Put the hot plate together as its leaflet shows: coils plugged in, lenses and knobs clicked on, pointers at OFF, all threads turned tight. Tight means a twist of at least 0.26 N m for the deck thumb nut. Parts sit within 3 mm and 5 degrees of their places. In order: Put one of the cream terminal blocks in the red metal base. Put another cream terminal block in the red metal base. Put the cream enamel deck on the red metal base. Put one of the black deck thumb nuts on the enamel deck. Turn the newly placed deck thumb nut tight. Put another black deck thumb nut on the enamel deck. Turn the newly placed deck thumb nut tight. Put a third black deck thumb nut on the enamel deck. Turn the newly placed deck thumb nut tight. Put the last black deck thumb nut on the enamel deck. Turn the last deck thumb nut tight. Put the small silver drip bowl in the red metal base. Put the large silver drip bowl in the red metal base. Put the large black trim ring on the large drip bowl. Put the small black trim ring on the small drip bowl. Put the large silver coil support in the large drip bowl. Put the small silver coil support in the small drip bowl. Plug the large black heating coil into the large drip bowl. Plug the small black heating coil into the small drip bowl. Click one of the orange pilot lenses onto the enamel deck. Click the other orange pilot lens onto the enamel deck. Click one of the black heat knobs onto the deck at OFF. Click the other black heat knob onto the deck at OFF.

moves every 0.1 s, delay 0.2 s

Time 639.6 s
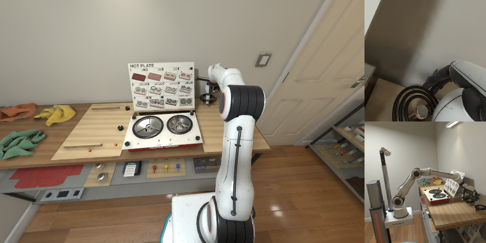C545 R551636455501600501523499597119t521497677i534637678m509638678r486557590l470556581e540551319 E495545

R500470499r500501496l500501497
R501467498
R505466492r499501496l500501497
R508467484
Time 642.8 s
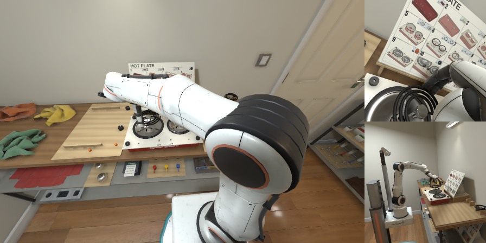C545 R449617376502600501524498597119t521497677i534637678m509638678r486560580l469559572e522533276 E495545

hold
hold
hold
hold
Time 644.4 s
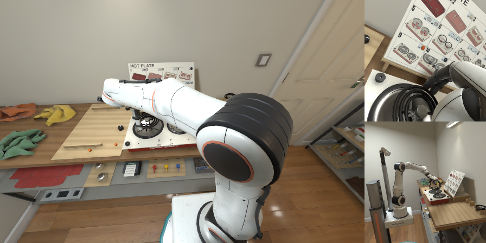C545 R448623376504600500525499597119t522497677i533637678m509637678r486561579l469559572e519534278 E495545

R501509499
R501504500
R501501500500500499500
R500499499
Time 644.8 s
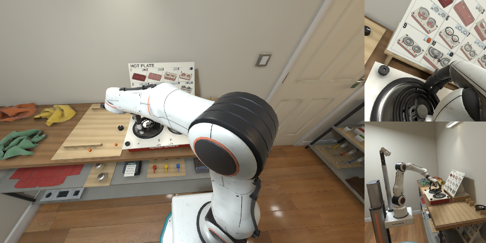C545 R448630376505600500525499597119t521497677i533637678m509637678r486561579l469559572e518534279 E495545

hold
R502499499
hold
hold
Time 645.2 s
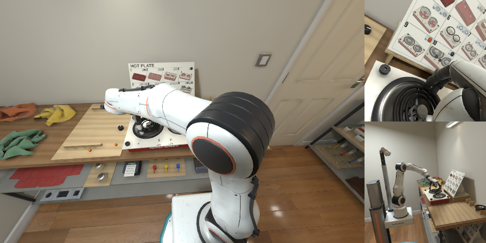C545 R448630376506600500525498597119t521497677i533637678m509637678r486561579l469559572e517534279 E495545

R501499499t500507501i499496501m501497500
Rt501500500i500499500m500499500
R501498500t500499500i500501500m500501500
Rt500496500i500503500m500503500
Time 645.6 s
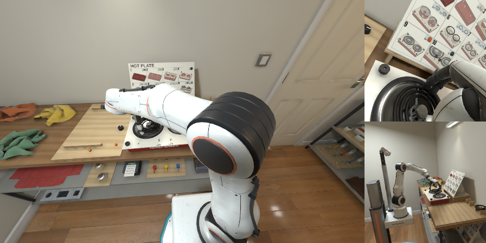C545 R449630376506600500525498597119t521497677i533637678m509638678r486561579l469559572e517534279 E495545

R501499499t500495500i500504500m500504500r500499502l500499502
Rt500497500m500502500r500497509l501497508
Rr500499507l500498505
R500495499500502501500r500499504l501497505
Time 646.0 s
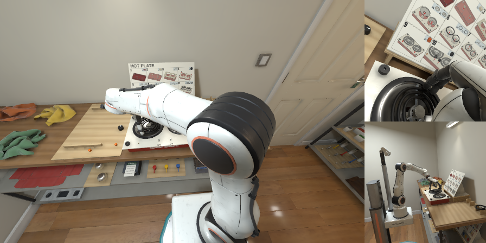C545 R449630376506600500525498597125t522494677i533640678m509640678r486560581l469558574e517534279 E495545

R499488499500506501500r500500503l501498504
R497487499500514500500
R494492498500523499500r500500503l501500503
R491498497501528499500r500500503
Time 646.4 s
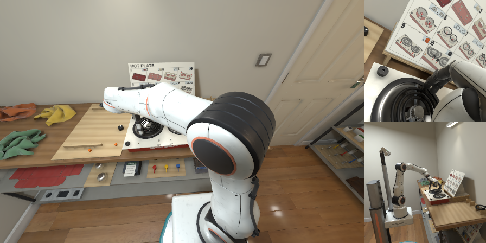C545 R448627376505600500532498595126t521493677i533640678m509640678r486558588l470555581e515535280 E495545

R491500496503530498500r500500503l500501502
R491501496504530497500
R490502496504530497500r500499502
R491504497504527497500
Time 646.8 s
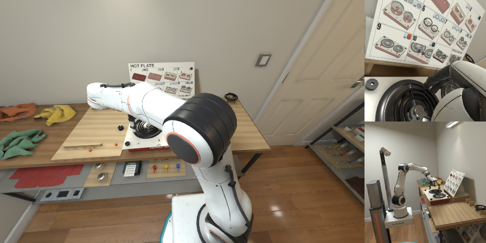C545 R444625375506600501568495573126t521493677i533640678m509640678r486558592l470555584e502542288 E495545

R493505497504523497500
R495508497503516497500
R498512499502507498500
R503511501500502499500
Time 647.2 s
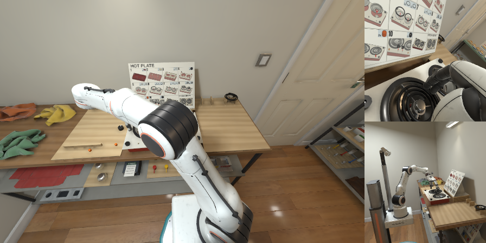C545 R441627374511599505590488542126t521493677i533640678m509640678r486557594l470555584e490551295 E495545

R507504501
R507501501500500500500
hold
R500497499t500503501
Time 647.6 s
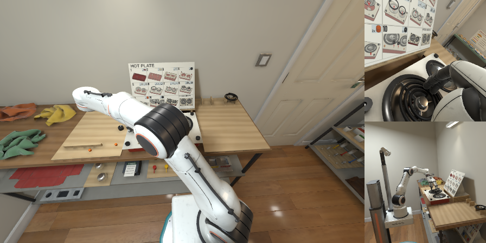C545 R441630374512599505592487538128t521491676i533640678m509640678r486557594l470555584e489552296 E495545

R497492498
R496490497
hold
Rt500499499
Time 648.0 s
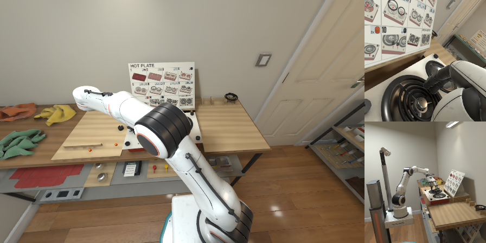C545 R441628374512599505592486538125t522493677i533640678m509640678r486557594l470555584e489552296 E495545

hold
hold
R501487499
R503475500t500504500i500497500m500497500
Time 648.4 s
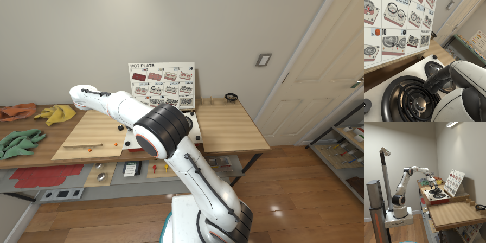C545 R441628374513599506592486538126t522493676i533640678m509640678r486557594l470555584e489552296 E495545

R514470506500499501500t500507500i500495500m500495500
R528474513499498501500i501495500m500495500
R540482519499497501500i501500500m500499500
R546491522500497501500i500498500m500498500
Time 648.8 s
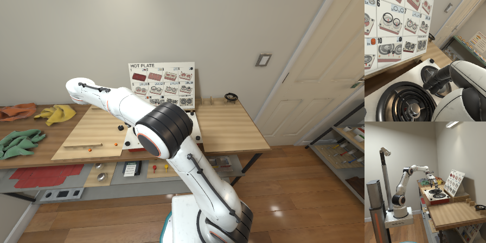C545 R445618376512599506591487539116t522498676i533636678m509636678r486557594l470555584e494548295 E495545

R549496522500497501500
R550496521500497500500
R550496520500497500500
R550497519500497500500
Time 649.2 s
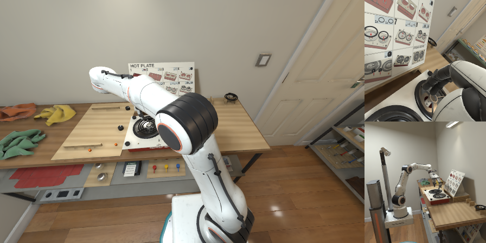C545 R461615384510599505590489543113t522500676i534634678m509634678r486557594l470555584e504543293 E495545

R552498519501497500500
R552498518501497501500
R552498518501497501500
R552499518500497500500
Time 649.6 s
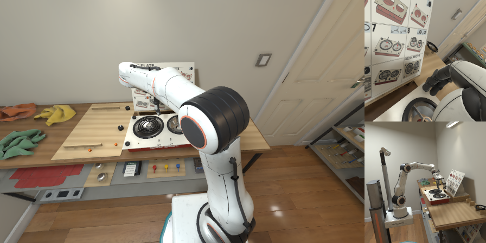C545 R486614395508600504587491548112t522500676i533633678m509634678r486557594l470555584e518537289 E495545

R552499519500497500500
R550499520501497500500
R551499522501497500500
R550499523501498500500
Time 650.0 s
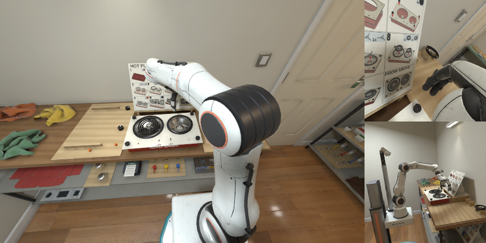C545 R508614403506600503585493553112t522500676i533633678m509634678r486557594l470555584e525535287 E495545

R549498524501498500500
R548499525501497500500
R548499526501497500500
R548499527501497500500
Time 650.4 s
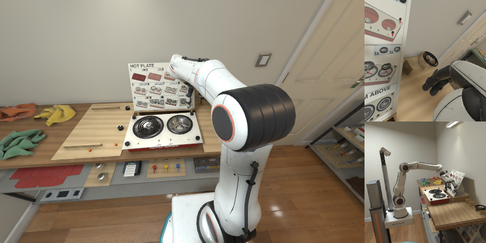C545 R529614413505600503582494556112t522500676i533633678m509634678r486557594l470555584e529536291 E495545

R547499528501497500500
R547500528501498500500
R546502529501498500500
R545503529501497500500
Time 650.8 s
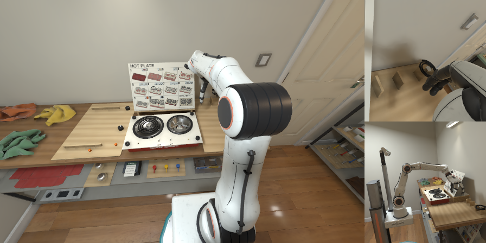C545 R550614426504600502580496560112t522500676i533633678m509634678r486557594l470555584e534539299 E495545

R544506529501497500500
R544508529501497500500
R543510530501497500500
R543512530501497500500
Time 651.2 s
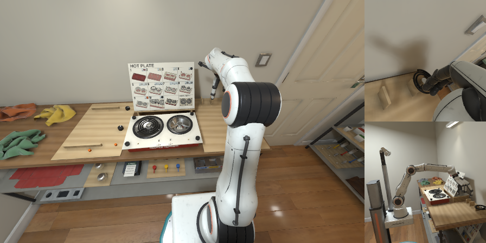C545 R569616438502600501577498564112t522500676i533633678m509634678r486557594l470555584e540545311 E495545

R542514530501497500500
R541515530501497500500
R534514525502498500500
R526512519502499500500
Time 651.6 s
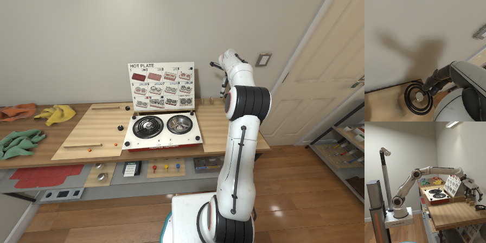C545 R588622452501600499574499568112t522500676i533633678m509634678r486557594l470555584e548558325 E495545

R514507511
R504502504
hold
hold
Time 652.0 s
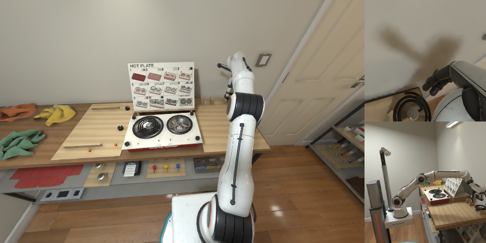C545 R597627458501600500573500569112t522500676i533633678m509634678r486557594l470556584e552565331 E495545

hold
hold
R498499499
hold
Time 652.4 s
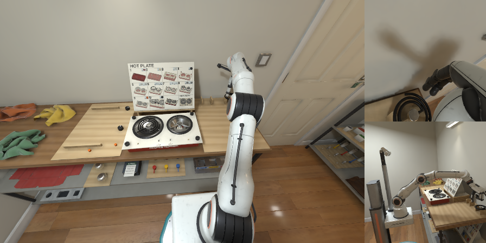C545 R597627459501600501573499569112t522500676i533633678m509634678r486557594l470556584e552564331 E495545

R498499499
hold
hold
hold
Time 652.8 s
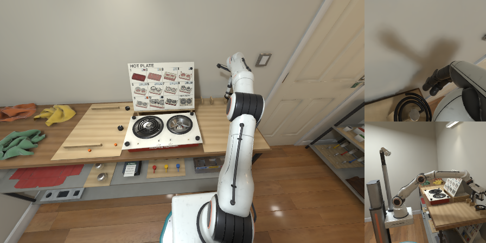C545 R597627459501600501573499569112t522500676i533633678m509634678r486557594l470556584e552564330 E495545

R503508502500498500500
R506518505500497500500
R505524504
R502520501
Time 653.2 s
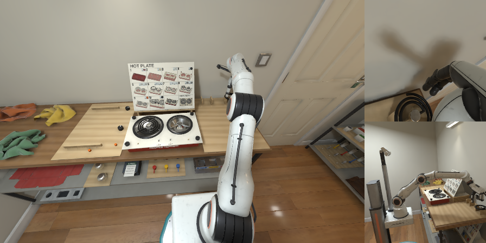C545 R598631460501600500571499570112t522500676i533633678m509634678r486557594l470556584e553566332 E495545

R500511498
hold
hold
Rt500504500i500498500m500497500
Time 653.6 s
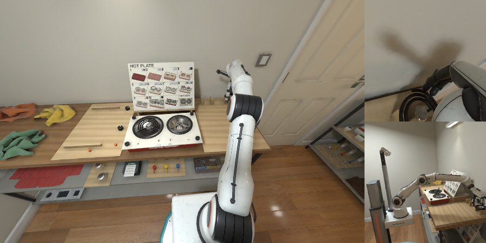C545 R598637460501600501571499571112t522500676i533633678m509634678r486557594l470556584e553567332 E495545

Rt500507500i500495500m500495500
Rm500495500
Rt500506500i500495500m500495500
Rt500503501i500499500m500499500
Rt500509501i500497501m500497500r500500498l501500498
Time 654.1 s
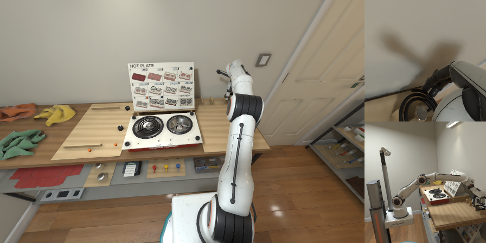C545 R598636460501600501571499571102t522505676i533629678m509629678r486557594l470556584e553567332 E495545

Rt500515501i500494501m500494500r500500496l501501496
Rt500517500i500492500m500492499r500500496
R500497499r500500496l501501496
R500488499r499500496l501501497
R500478499r499500496l500501497
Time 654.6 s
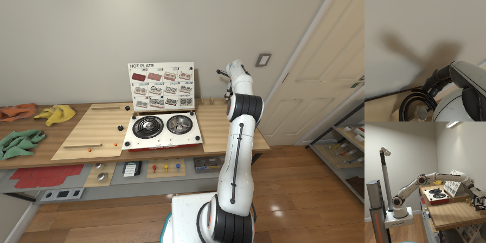C545 R598636460501600501571499571100t521507677i534628678m509629678r486557589l470557580e553567332 E495545

R500470499t501515500r500501496l500500497
R498469497i499493501r500501496l500501497
R491470490
R482474481m500493500r500501497l500501497
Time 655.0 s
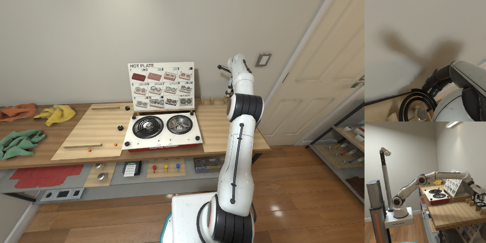C545 R598627460501600501571498570100t521507677i534628678m509629678r486558584l470557576e553566332 E495545

R473478471
R466482466r499502498l500501498
R462485465
R459488466499499500500
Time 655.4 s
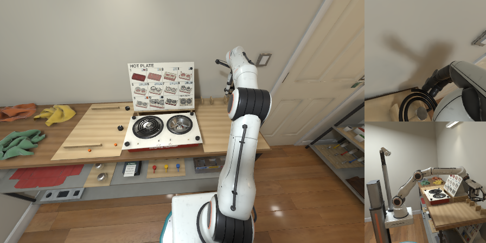C545 R587616449501600502571498570100t521507677i534629678m509629678r486559581l469559573e547552319 E495545

R458492467r500502499
R456495468
R455497469
R455498470
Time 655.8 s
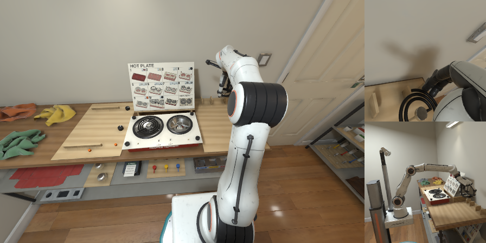C545 R569612435502600503570497571100t521507677i534629678m509629678r486561580l469559572e539541303 E495545

R455499471
R455500470498499501500
R456500469
R457499469
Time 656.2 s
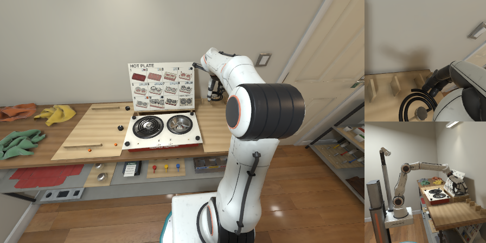C545 R552612424502600502570497571100t521507677i534629678m509629678r486561580l469559572e535536294 E495545

R456499468
R457499468
R457500467
R457501467
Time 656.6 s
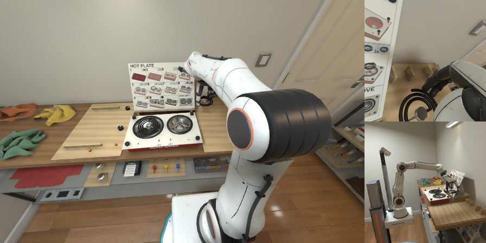C545 R533612410502600502570497572100t521507677i534629678m509629678r486561580l469559572e533533282 E495545

R458503467499499501500
R457505467
R458507468
R459508469
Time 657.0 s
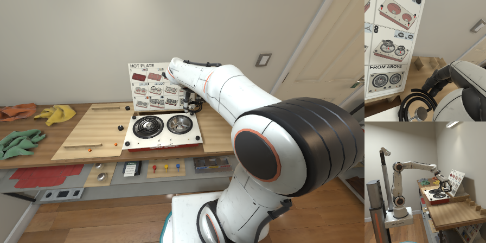C545 R512613394502600503569497572100t521507677i534629678m509629678r486561580l469559572e532531272 E495545

R466508474498499501500
R475506480
R487503490
R496501497
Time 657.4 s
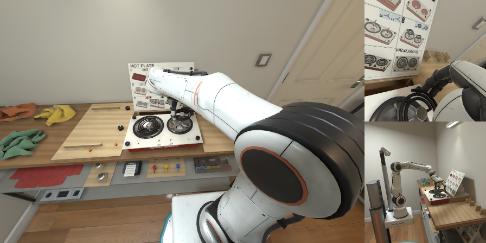C545 R497617383502600502569497573100t521507677i534629678m509629678r486561580l469559572e532531269 E495545

hold
hold
hold
hold
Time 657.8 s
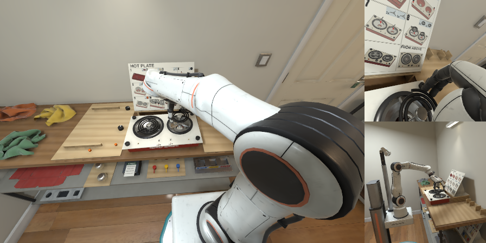C545 R496617382501600501569498573100t521507677i534629678m509629678r486561580l469559572e532531270 E495545

hold
R502499499
hold
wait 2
R501507500500501500500
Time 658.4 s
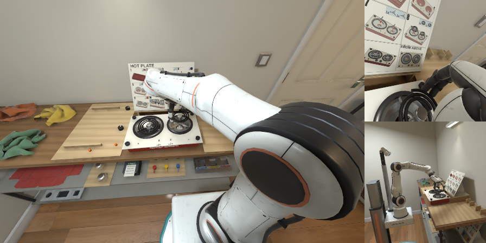C545 R496617382501600501569499573100t521507677i534629678m509629678r486561580l469559572e532531269 E495545

R500515500
R500520500500501500500t502515500i499492500m500492500
R501521499500502500500
R501518499
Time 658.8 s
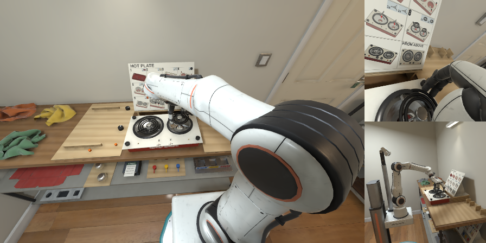C545 R496623382501600501570499572100t522507677i534629678m509629678r486561580l469559572e531531271 E495545

R500513499
R501507500
R501502500
hold
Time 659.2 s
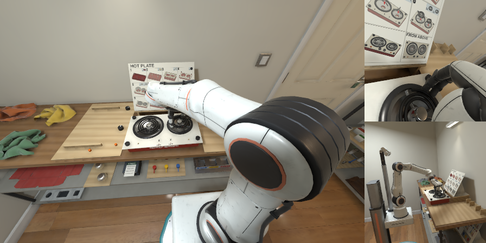C545 R496629382501600501571499571100t523507677i533628678m509629678r486561580l469559572e530532273 E495545

R500499499
R501500499
hold
hold
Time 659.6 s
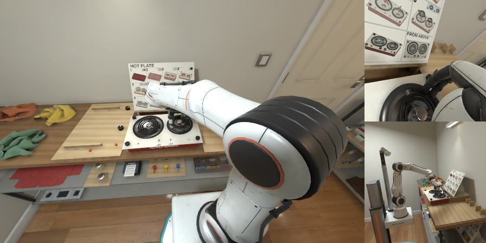C545 R496630382501600501570499571100t523507677i533628678m509629678r486561580l469559572e529532273 E495545

Rt500511500i499494501m500495500
Rt500504500i500498500m500498500
R501498499t500499500i500501500m500501500
Rt500499500i500501500m500501500
Rt500497500i500502500m500502500r500500501l500500501
Rt499496500r500500504l500499502
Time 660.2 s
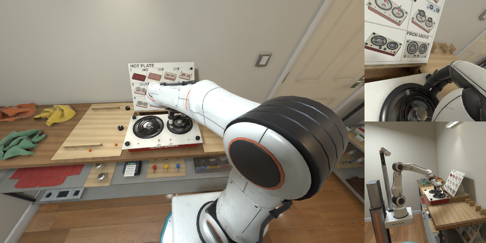C545 R496630382501600501571499571101t523507677i533629678m509629678r486561580l469559572e530532273 E495545

Rr500497508l501497507
R501498500t499498500r500498505l501498504
R501488500r500498507l501498507
R501478499r500498507l501499506
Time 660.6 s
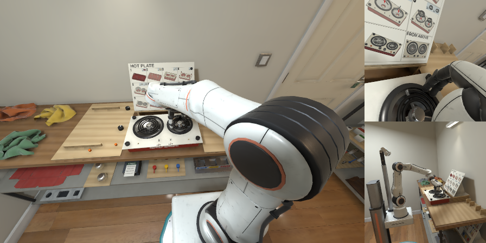C545 R496630382501600501570499571107t522503677i533631678m509631678r486559586l469557577e530532273 E495545

R501474499r500498505
R501476499r500500503
R500485500r500500501l500500501
hold
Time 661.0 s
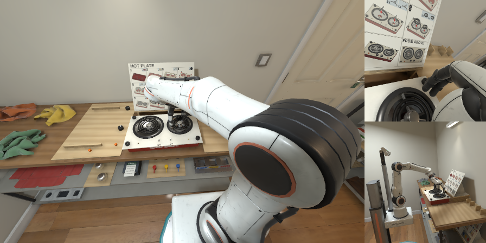C545 R496622382501600501571499571108t522502677i533631678m509631678r486557593l470556583e531531271 E495545

R501500500
hold
hold
hold
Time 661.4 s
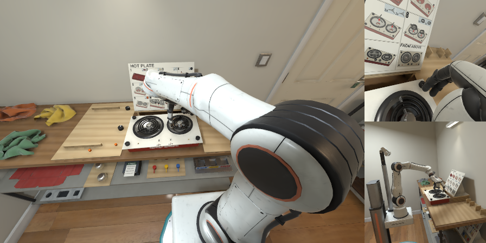C545 R496618382501600501571499571108t521502677i533631678m509631678r486557594l469556584e531531271 E495545

Rt500499500i500501500m500499499
Rt500496500i497506500m499481496
Rt500490500i493512500m498450475
Rt500486499i491513499m499441448
Rt500488498i492510498m501458437
Rm502483458
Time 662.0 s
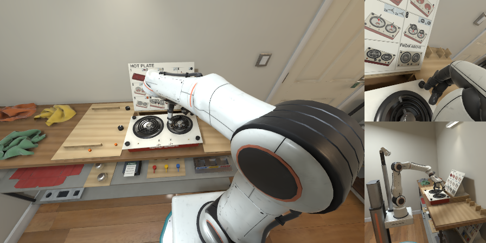C545 R496618382501600501571499571099t521491677i526644678m507579649r486557594l469556584e531531271 E495545

hold
Rm500499495
Rm500500498
hold
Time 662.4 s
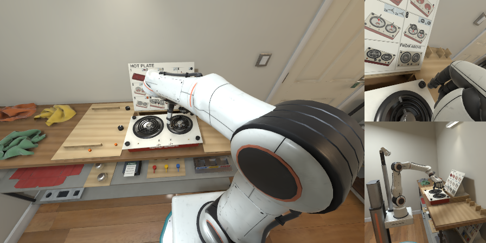C545 R496618382501600501571499571099t521485675i522648676m509562605r486557594l469556584e531531271 E495545

Rt500502501i500499500
R501497499t500512502i499494502
R501493498t500517501i499490501
R501492497i499489500
R501496498t500509500i500490500
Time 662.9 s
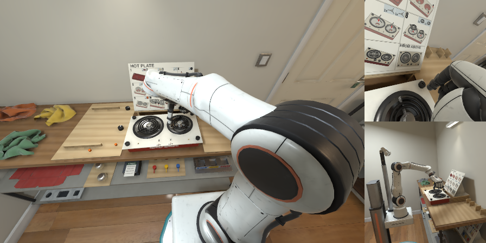C545 R496617382501600501571499571083t521496677i521640679m509562605r486557594l469556584e532531270 E495545

Rt500511500i500489500
Rt500514500i500489500
Rt500511500i500490500
Rt500509499i500489500
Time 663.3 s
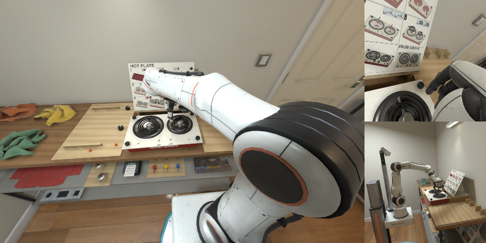C545 R496616382501600501571499571061t521511677i521625678m509562605r486557594l469556584e532531270 E495545

Rt500509494i500489495
Rt500510487i500489489 B499505500
Rt501508486i502489481 B497514500
Rt500503492i502489484 B494525499
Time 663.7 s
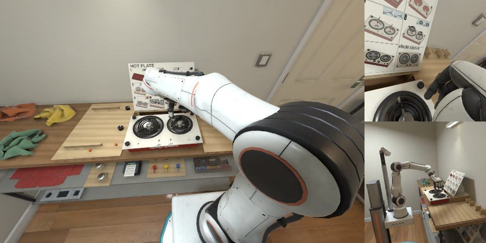C545 R496616382501600501571499571042t521523673i521611675m509562605r486557594l469556584e532531270 E495545

Rt501505490i502490491 B491535499
Rt502510493i502490498 B489543499
Rt502511495i501494500 B488550499
Rt501508499i500495500 B487557499
